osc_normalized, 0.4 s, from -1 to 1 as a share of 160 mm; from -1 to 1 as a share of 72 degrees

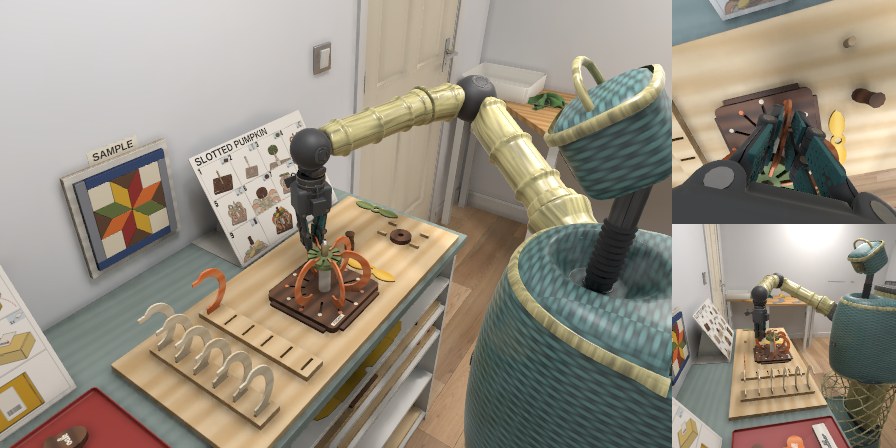R 638 -51 125, 0 0 -100, -50 -87 0, 14. Camera 37 721 803, 48 -69 -54, -82 -58 2

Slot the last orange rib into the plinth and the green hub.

[0.001, 0.004, 0.110, 0.000, 0.000, 0.000, 0.75]
